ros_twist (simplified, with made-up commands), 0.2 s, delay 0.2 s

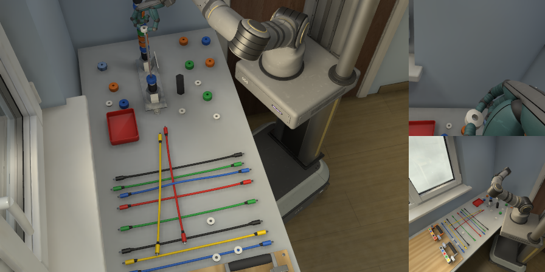R 393 -291 340, 37 23 -90, 53 -85 0, 10, tips 15 23 91, 15 54 92, 5 37 56. Base. Camera 915 683 1344, -35 -45 -82, -79 61 0

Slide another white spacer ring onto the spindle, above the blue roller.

twist: {linear: {x: 0.002, y: -0.001, z: -0.121}, angular: {x: 0.00, y: 0.00, z: 0.00}}
gripper: {position: 0.007}
thumb: {thumb_x: 0.000, thumb_y: 0.000, thumb_z: 0.000}
index: {index_x: 0.000, index_y: 0.000, index_z: 0.000}
middle: {middle_x: 0.000, middle_y: 0.000, middle_z: 0.000}
cmd_vel: {linear: {x: 0.000, y: 0.000}, angular: {z: 0.00}}
